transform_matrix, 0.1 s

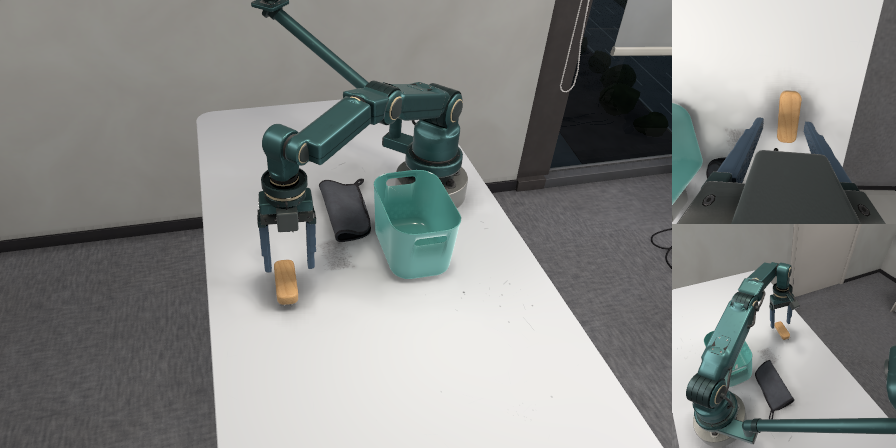R 398 -66 997, -1 0 -100, 65 -76 0, 60. Camera 1017 433 1709, -65 -43 -62, -55 83 0
matrix: 0.757 0.653 -0.005 0.398 0.653 -0.757 0.001 -0.066 -0.004 -0.004 -1.000 0.997; gripper: 0.060

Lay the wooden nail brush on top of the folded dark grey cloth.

matrix: 0.757 0.653 -0.004 0.401 0.653 -0.757 0.001 -0.068 -0.003 -0.003 -1.000 0.991
